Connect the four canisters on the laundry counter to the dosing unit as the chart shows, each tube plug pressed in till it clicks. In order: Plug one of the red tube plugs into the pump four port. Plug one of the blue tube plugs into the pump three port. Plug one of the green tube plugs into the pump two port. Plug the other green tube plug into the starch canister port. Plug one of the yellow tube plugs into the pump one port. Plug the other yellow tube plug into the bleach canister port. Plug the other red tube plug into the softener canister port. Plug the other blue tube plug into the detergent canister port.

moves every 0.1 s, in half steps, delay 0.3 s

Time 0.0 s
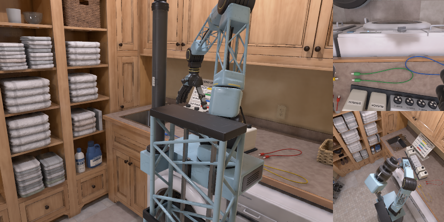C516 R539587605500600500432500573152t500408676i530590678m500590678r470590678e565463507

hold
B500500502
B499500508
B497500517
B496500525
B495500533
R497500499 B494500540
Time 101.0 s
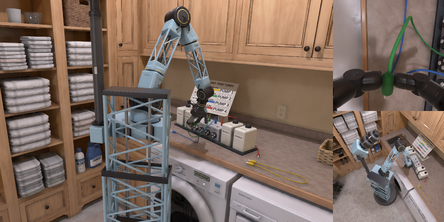C516 R553635652481585549574480564011t500481657i530595676m500515659r470598675e519471616

R614452489523504521500e579542489
R615454495521504520500e577546493
R618456499521504520500e579548489
R618458501521504520500e581554486
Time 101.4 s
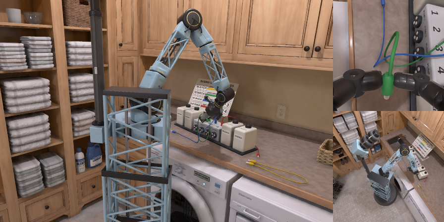C516 R575623647471570565580480557011t500481657i530595676m500515659r470595676e536478612

R620460502519504519500e582558484
R620466507519504519500e584566481
R621472508520504521500e588576478
R623484509521506524500e594590473
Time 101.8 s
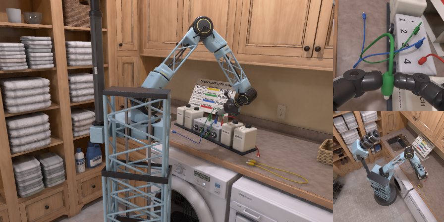C516 R600613647464556574583484553011t500481657i530595676m500515659r470594677e552489609

R622494511522506525500e597602467
R603514511522504525500e592608460
R579532508522504525500e585604441
R549542504520506521500e567584435
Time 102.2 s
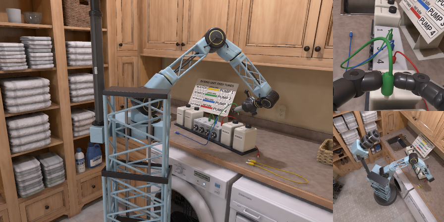C516 R626607649458540581587491549011t500481657i530595676m500515659r470594677e571507604

R523544500516504517500e549564443
R506528501e526536464
R502512501
R500500500502504501500
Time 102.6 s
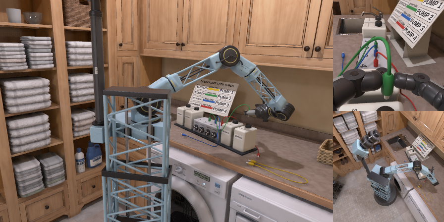C516 R641613650454521586588499548011t500481657i530595676m500515659r470594677e585525592

hold
hold
hold
hold
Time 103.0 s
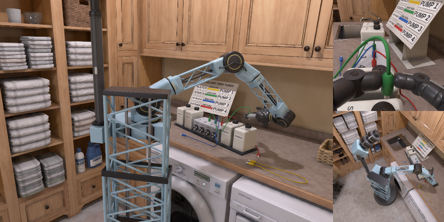C516 R641615650454517587589500546011t500481657i530595676m500515659r470594677e586527590

hold
R500512496
R499524490500498500500
R499526490
